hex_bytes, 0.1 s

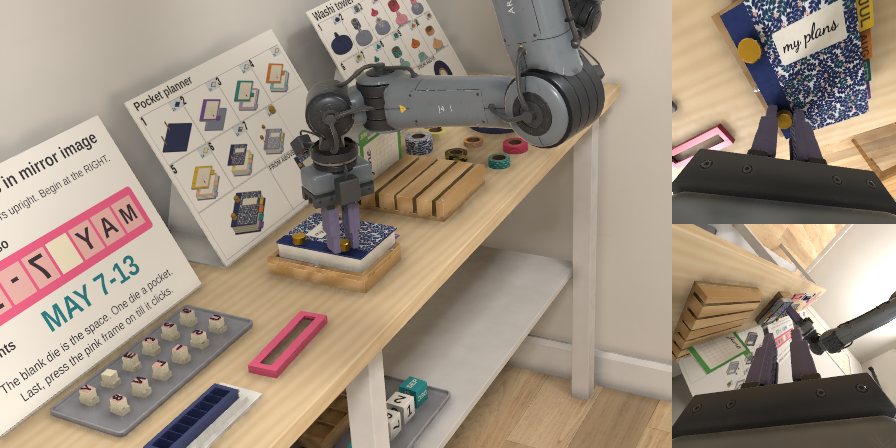R 265 599 1729, -59 40 -70, 49 -50 -71, 20. L -52 702 1422, 0 100 0, 91 0 42, 20. Base. Camera 770, -4 43 90, 100 9 0

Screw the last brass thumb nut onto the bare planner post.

800800800800800800C98800800800800800AD4FF5800800800
